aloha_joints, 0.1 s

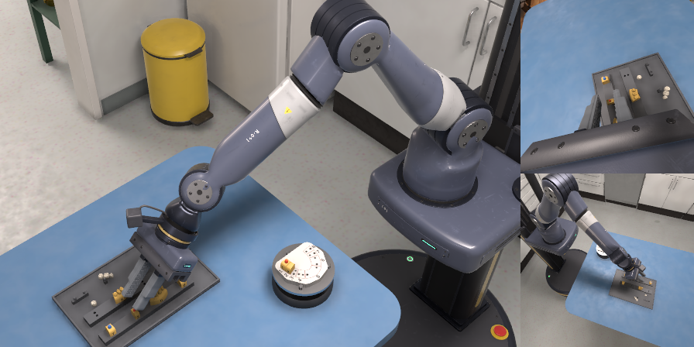R joints 14 49 77 -136 -15 -53, 711 -117 68, 70 2 -72, 2 -100 -1, 24. Torso joints 513. Base. Camera 985 540 1061, -45 -54 -72, -77 64 0
[0.240, 0.854, 1.344, -2.374, -0.263, -0.930, 0.22, 0.513, 0.000, 0.000, 0.000]

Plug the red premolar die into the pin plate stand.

[0.244, 0.866, 1.330, -2.359, -0.274, -0.955, 0.22, 0.513, 0.000, 0.000, 0.000]
